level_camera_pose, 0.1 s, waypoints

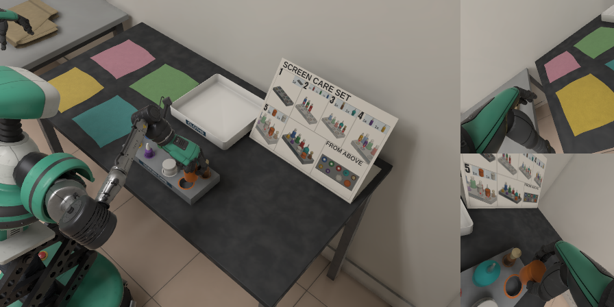R -111 1000 825, 2 100 -1, 96 -2 -27, 35, tips 15 21 124, 24 71 125, 6 71 125, -10 43 56, -22 42 51. L -761 909 1347, 0 100 0, -56 0 -83, 96, tips 15 12 123, 21 -106 124, 4 -106 125, -13 -107 122, -28 -104 102. Base. Camera 1124, 1 75 66, 100 -1 0
R472750456502600499596498473035t500500500i500500500m500500500r500500500l500500500 L310727587500600500444500417096t500500500i500500500m500500500r500500500l500500500 B500500500

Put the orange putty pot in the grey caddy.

R469751458501600499598499479021t502515497i499492498m500493498r500499501l501499501
